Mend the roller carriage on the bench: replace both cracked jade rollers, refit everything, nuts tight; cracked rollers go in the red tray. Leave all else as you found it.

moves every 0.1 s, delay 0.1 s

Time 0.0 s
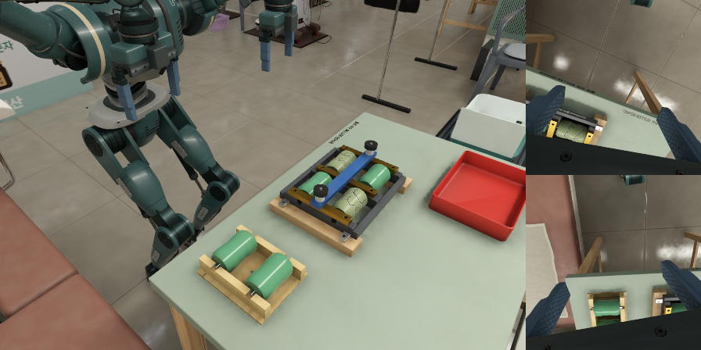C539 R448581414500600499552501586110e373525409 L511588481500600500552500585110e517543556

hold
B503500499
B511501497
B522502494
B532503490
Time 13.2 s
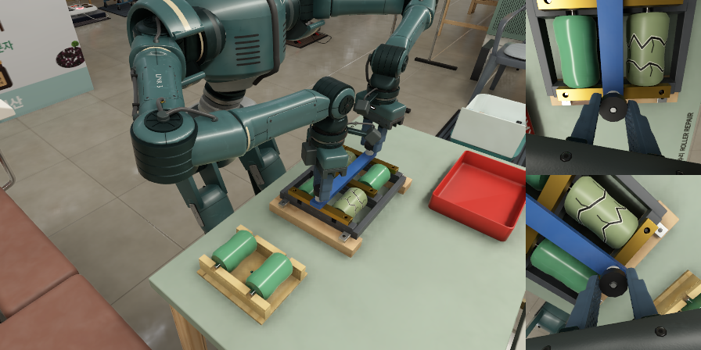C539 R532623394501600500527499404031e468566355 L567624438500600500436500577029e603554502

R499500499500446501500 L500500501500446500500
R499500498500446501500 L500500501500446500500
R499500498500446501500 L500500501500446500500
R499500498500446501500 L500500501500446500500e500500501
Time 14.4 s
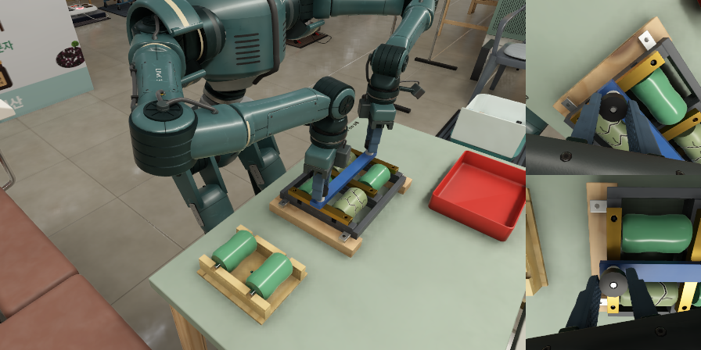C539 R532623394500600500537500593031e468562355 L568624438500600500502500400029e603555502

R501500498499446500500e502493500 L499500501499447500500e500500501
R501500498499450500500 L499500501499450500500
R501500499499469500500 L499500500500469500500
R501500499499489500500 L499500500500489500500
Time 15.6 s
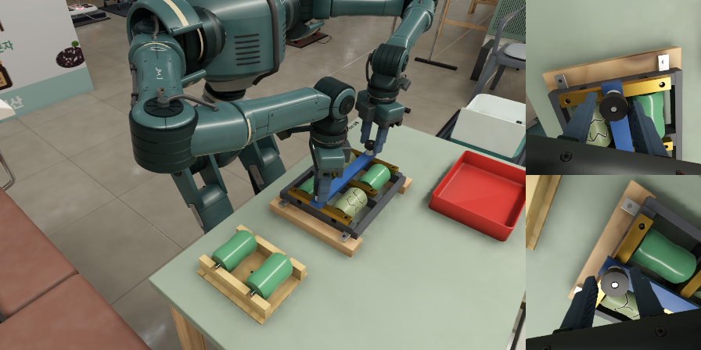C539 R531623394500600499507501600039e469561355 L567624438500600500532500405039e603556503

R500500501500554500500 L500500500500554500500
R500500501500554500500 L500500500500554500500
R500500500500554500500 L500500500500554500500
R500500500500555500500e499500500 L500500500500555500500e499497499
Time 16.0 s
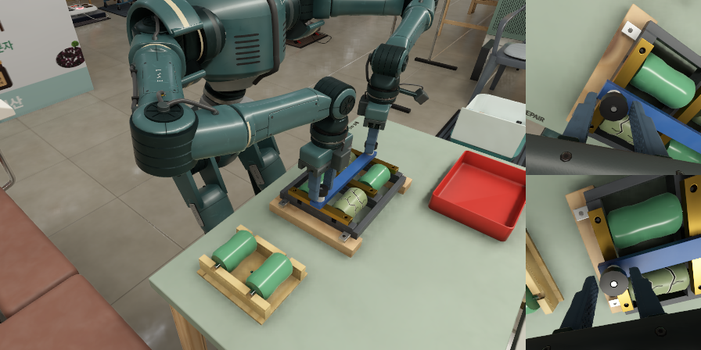C539 R532623394500600500578500562039e468563355 L567624438500600500452500412039e603555503

R500500500499555500500 L500500500500555500500
R500500500499554500500 L500499500500554500500
R500500500500554500500 L500500500500554500500
R500500500500554499500 L500500500500554500500e500497500
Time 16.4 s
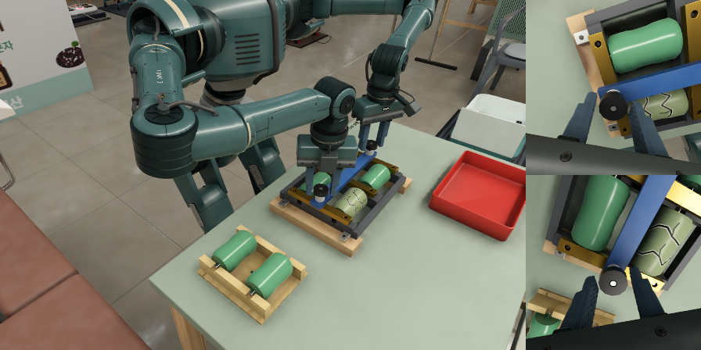C539 R532623394500600500599500484039e468564355 L567624438500600501403500477039e603555502

R500500500500554499500 L500500500500554500500
R500500500500554500500 L500500500500555500500
R500500500500555500500e500502500 L500500500500555500500
R500500500500555500500 L500500500500554500500
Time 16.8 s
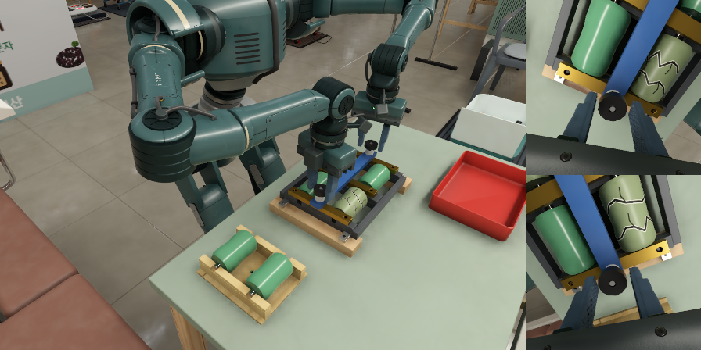C539 R532623394500600500554500416039e468565355 L567624438500600500418500557039e603554502

R500500500500554500500 L500500500500554500500e500497500
R500500500500554500500 L500500500500554500500
R500500500500554500500 L500500500500554500500
R500500500500554500500 L500500500501554500500
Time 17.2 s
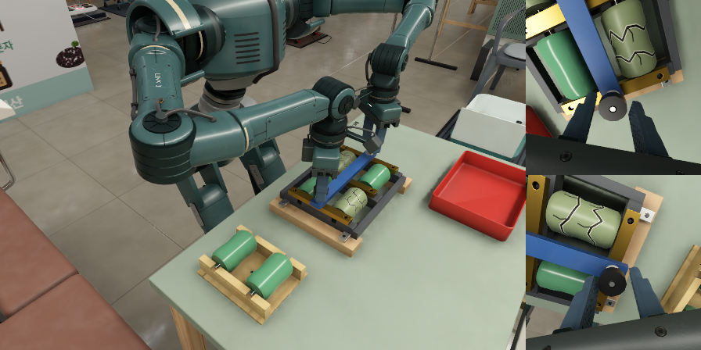C539 R532623394501600500474500403039e468566355 L567624438500600500486500599039e603554502

R500500500500554500500e500503500 L500500500500554500500
R500500500500554500500 L500500500500555500500e500496501
R500500500499555500500 L500500500500555500500
R500500500499555500500 L500499500500554500500
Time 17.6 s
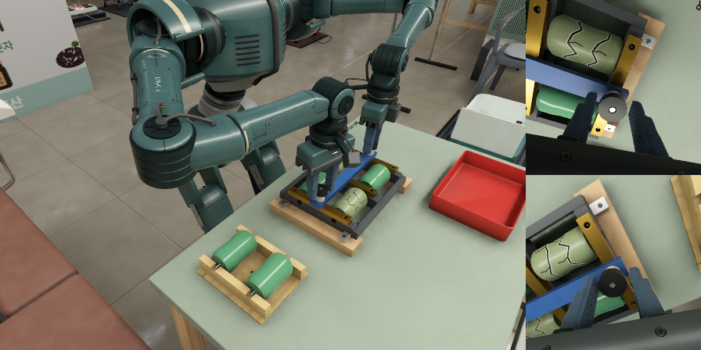C539 R532623394501600500411500454039e467568355 L568624438500600500564500577039e603553502

R500500501500554500500e501502501 L500500500500554500500
R500500501501554500500 L500500500500554500500
R500500500500554500500 L500500500500554499500
R500500499500551500500 L500500500500551499500
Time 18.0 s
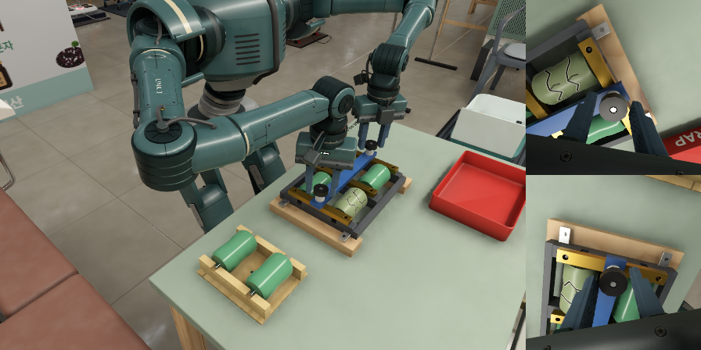C539 R532623394501600499406501535039e468570355 L567624438500600500600500504039e603553502

R500500500500531500500 L500500500500531500500
R500500500500511500500 L500500500500510500500
hold
L500500500500500500500
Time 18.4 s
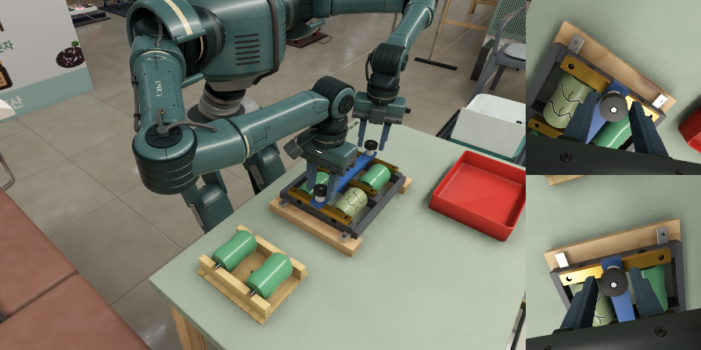C539 R532623394500600499427501568039e468571356 L567624438500600500594500467039e603553503

hold
R500500500500499500486 L500500500500500500485
R500501500500498500500 L500500500500498500500
R500501500500493500500e501496499 L500501500500493500500e501497498
R500501500500474500500 L500501500500474501500
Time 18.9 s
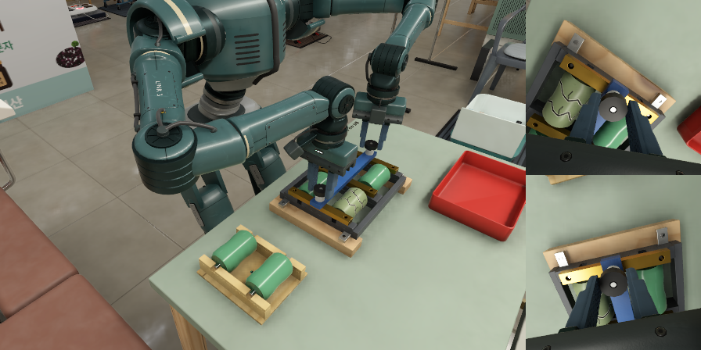C539 R532623394500600499425501566031e468571356 L568624438500600500595500469031e603553503

R500501500500455500500 L500501500500455501500
R500501500500447500493 L500501500500448500493
R500501500500446500504 L500500500500446501504
R500501500500446500500 L500500500500445501500e500499500
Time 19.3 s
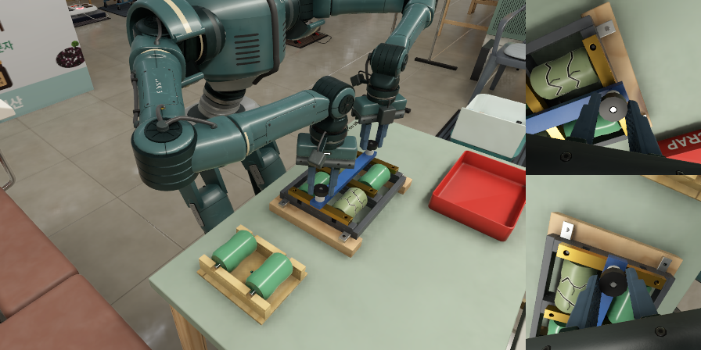C539 R532623394501600499400501505031e468569355 L567624438500600500594500534030e603553502

R500501500500446500500 L500500500500446501500
R500501500500445500500 L500500500500446501500
R500501500500445500500 L500500500500446501500
R499501500500446500500 L500500500500446501500e500500501
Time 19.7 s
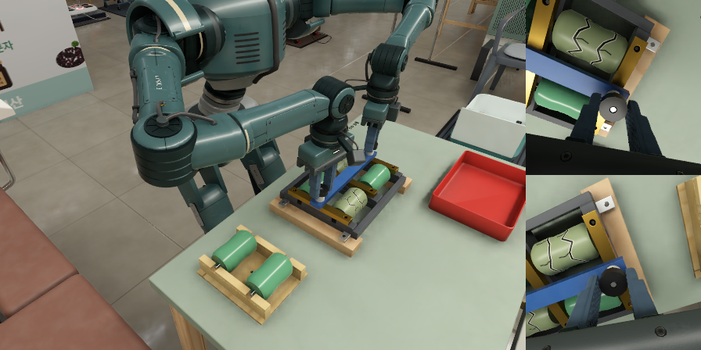C539 R532623394501600500429500429031e468568355 L567624438500600500538499592030e603553502

R499501499500446500500 L500500500499445500500
R499501499500445500500e499495499 L501500501499445500500
R499501499500446500500 L501500501499446500500
R499501499500446500500 L501500501499446500500
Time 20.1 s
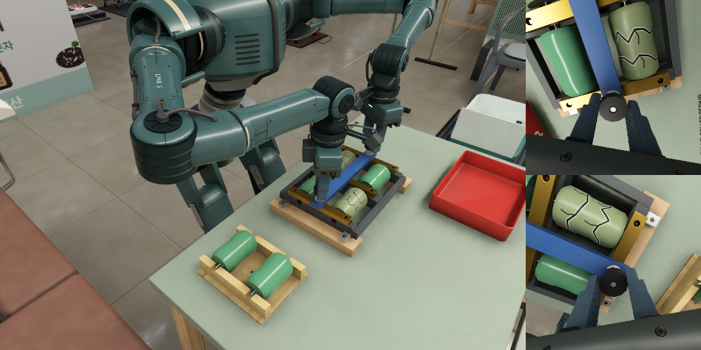C539 R532623394501600500505500400031e468566355 L567624438500600501457499590030e603554502

R499500499500446500500 L500500501500446500500e500499501
R499500499500446500500 L500500501500446500500
R499500499500445500500 L500500501500446500500
R499500499500445500500e501493500 L500500501500445500500
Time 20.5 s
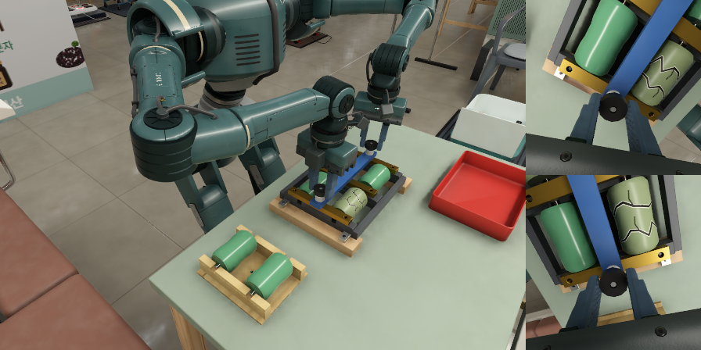C539 R532623394501600500577499436031e468565355 L567624437499600500405499530030e603554502

R499500499500446500500 L500500501500445500500
R499500498500446500500 L500500501500446500500
R500500498500446500500 L500500501500446500500e500498501
R500500498500446500500 L500500501500446500500
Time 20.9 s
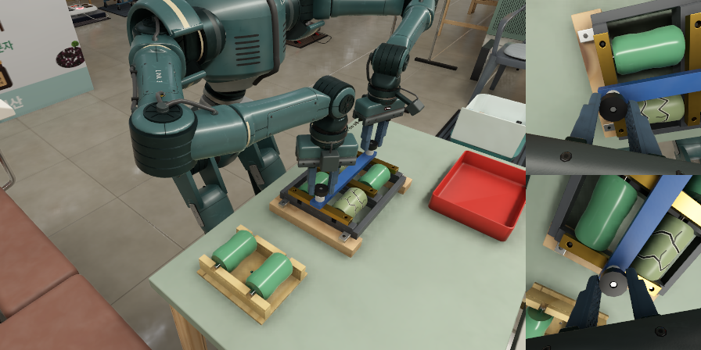C539 R532623394501600500599499514031e468563355 L568624437500600500414500449030e603555503

R500500498500446500500 L499500501500446500500
R500500498500445500500 L499500501500446500500
R500500498500445500500 L499500501500446500500
R500500499500446500500e501496500 L499500501500446500500e500499499
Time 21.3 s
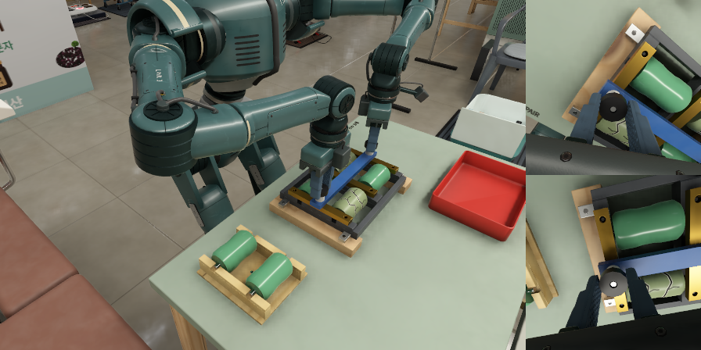C539 R532623394500600500556500583031e468563355 L568624438500600500479500402030e603555503

R500500499500446500500 L499500501500446500500
R500500499500446500500 L499500501500446500500
R500500499500450500500 L499500500500449500500
R500500499500469500500 L499500500500468500500
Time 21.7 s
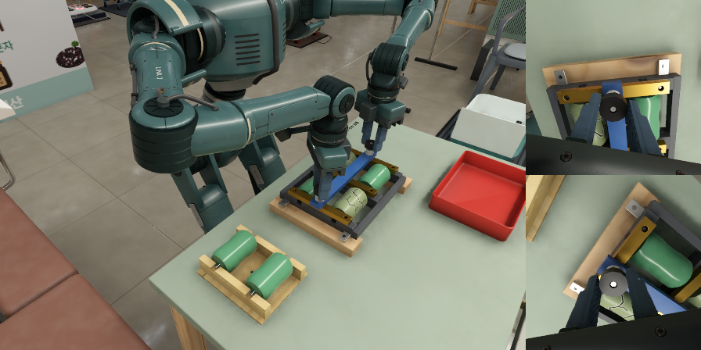C539 R532622394500600500477500597031e469561355 L568624438500600500557500418030e603556503

R500501499500489500500
hold
hold
R500501499500502500510 L499500500500502500510
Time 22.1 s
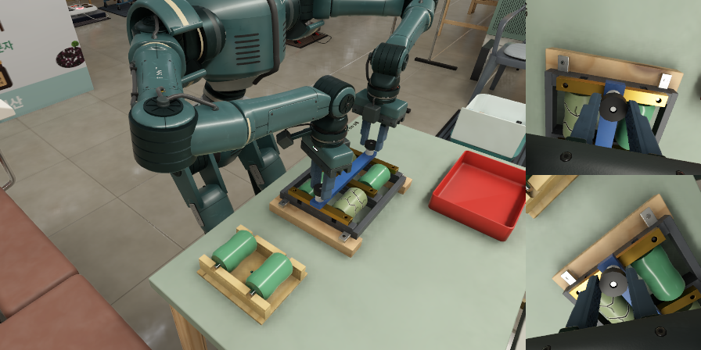C539 R532622394500600500460500591031e469561355 L568624438500600500572500430030e603556503

R500501499500508500508 L500500500500508500509
R500500500500526500500 L500500500500526500500
R500499501500545500500e501498500 L500500500500545500500e500496499
R500500501500553500500 L500500500500553500500
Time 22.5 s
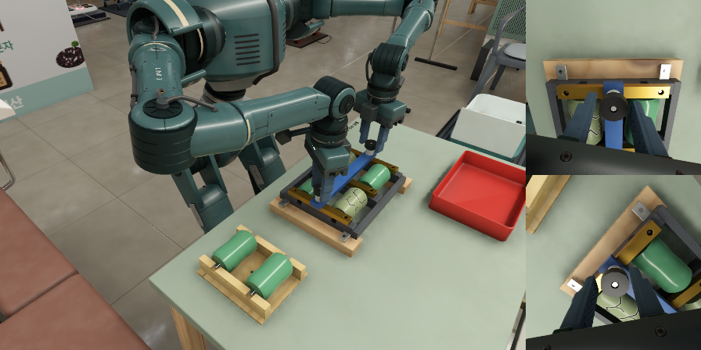C539 R532623394500600500487500599039e468562355 L568624438500600500550500413039e603556503

R500500500500554500500 L500500500500554500500
R500500500500554500500 L500500500500554500500
R500500500500554500500 L500500500500554500500
R500500500500554500500 L500500500500554500500e500496500
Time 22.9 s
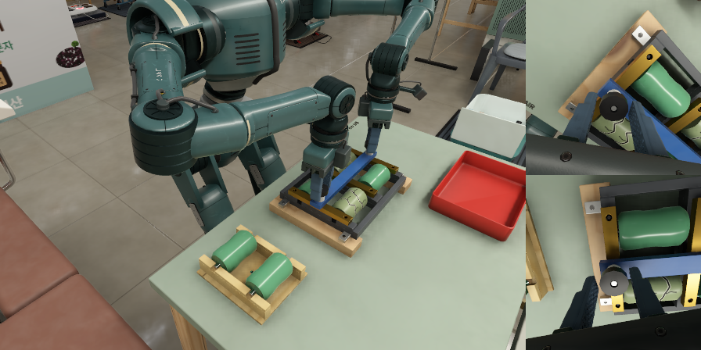C539 R532623394500600500564500577039e468562355 L567624438500600500469500405039e603555503

R500500500500555500500 L501500500500554500500
R500500500500555500500e500500500 L500500500500555500500
R500500500500554500500 L500500500500555500500
R500500500500554500500 L500500500500554500500
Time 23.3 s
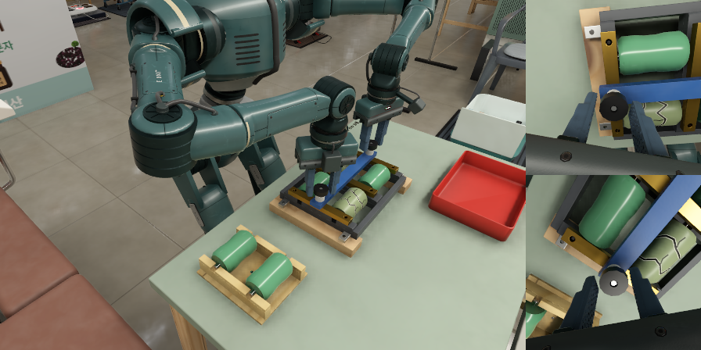C539 R532623394500600500600500504039e468563355 L568624438500600500409500459039e603555503

R500500500500554500500 L500500500500554500500e500497500
R500500500500554500500 L500500500500554500500
R500500500499554500500 L500500500500554500500
R500500500499555500500 L500501500500555500500
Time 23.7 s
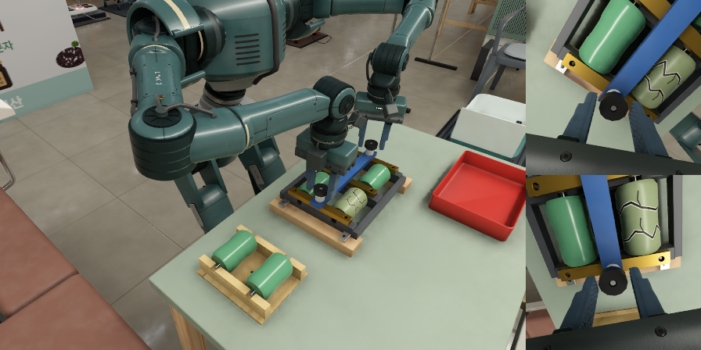C539 R531623394500600500570500429039e468564355 L568624438500600500408500539039e603554503

R500500500500555500500 L500500500500555500500e500497500
R500501500500554500500 L500500500500554500500
R500500500500554500500e500501500 L500500500500554500500
R501500501500554500500 L500500500500554500500
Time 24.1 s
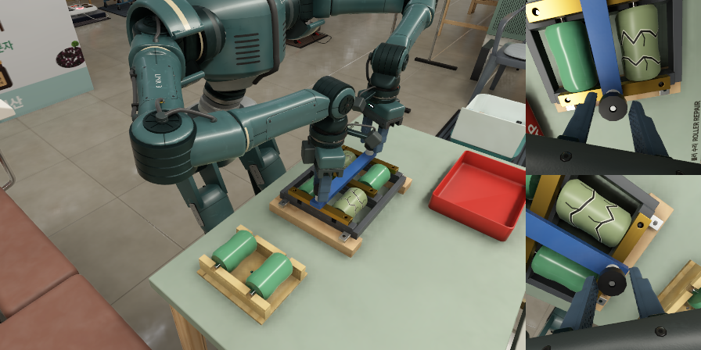C539 R531623394500600500495500400039e468566355 L568624438500600500468500595039e603554503

R500500500500554500500 L500500500500554500500
R500500500499554500500 L500500500500554500500e500497500
R500500500499554500500 L500500500500554500500
R500500500500554500500 L500500500500555500500
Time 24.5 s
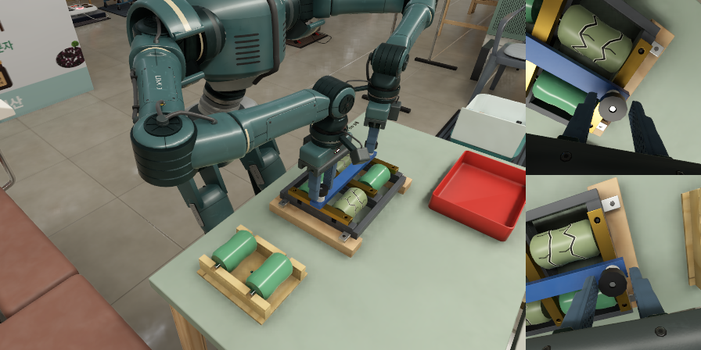C539 R532623394500600499423500436039e468567355 L568624438500600500548500588039e603553503

R500500500500555500500e498502499 L500500500500555500500
R500500500500555500500 L500500500500554499500
R500500500500554500500 L500500500500554499500e500496500
R500500500500554500500 L500500500500554500500
